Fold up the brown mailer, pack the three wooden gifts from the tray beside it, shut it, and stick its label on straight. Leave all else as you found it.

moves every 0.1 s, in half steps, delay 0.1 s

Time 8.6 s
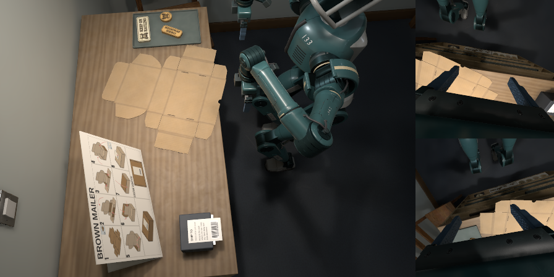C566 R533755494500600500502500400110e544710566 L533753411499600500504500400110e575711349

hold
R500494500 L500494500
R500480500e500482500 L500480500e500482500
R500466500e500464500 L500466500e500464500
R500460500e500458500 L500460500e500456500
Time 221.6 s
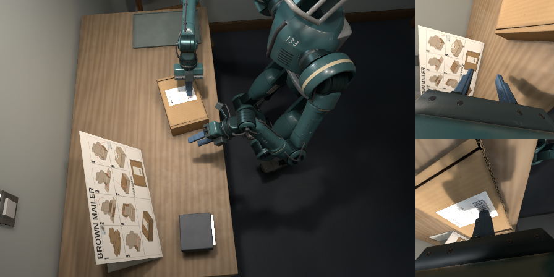C566 R481785434498592461599506508000e488728529 L487773373419557488555582517050e583796374

R484450573499500502524
R481454593
R480460595500500500518
R480466595e533492586
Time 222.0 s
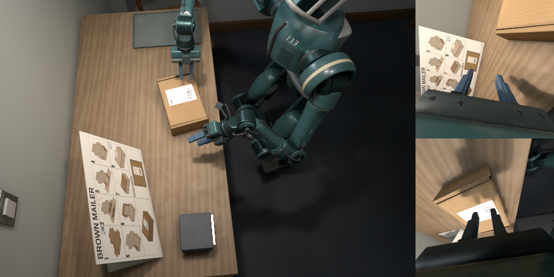C566 R478775450497592461599506508031e491725542 L487773373419557488555582517050e583796374

R482470596502500501514e536492577
R483476600e542494577
R483480594
R490488558
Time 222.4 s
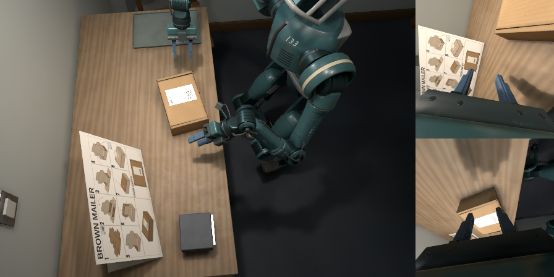C566 R474769471497592461600506508050e499724560 L487773373419557488555582517050e583797374

hold
hold
hold
L500500500
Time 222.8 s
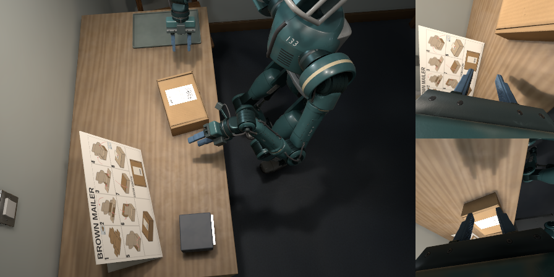C566 R473768476498592461599506508050e503724566 L487773373419557488555582517050e583796374

hold
R500500500
hold
L502500501
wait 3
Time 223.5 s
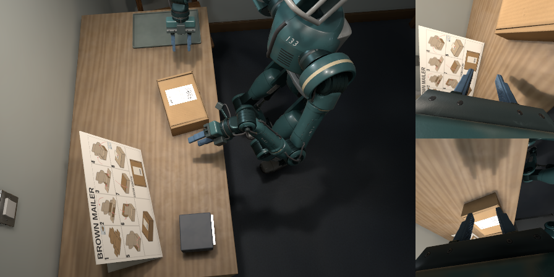C566 R473768476498592461600506508050e503724566 L487773373419557488555582517050e583796374

hold
hold
hold
hold
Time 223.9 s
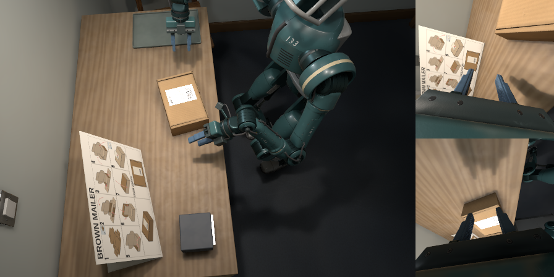C566 R473768476497592461600506508050e503724566 L487773373419557488555582517050e583796374

hold
hold
hold
hold
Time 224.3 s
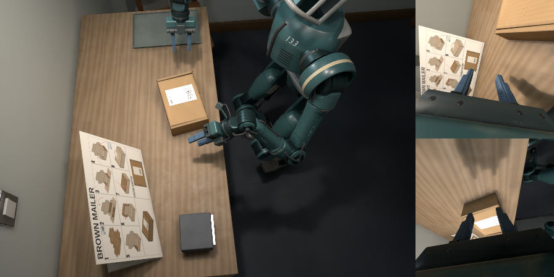C566 R473768476497592461600506508050e503724566 L487773373419557488555582517050e583796374

done
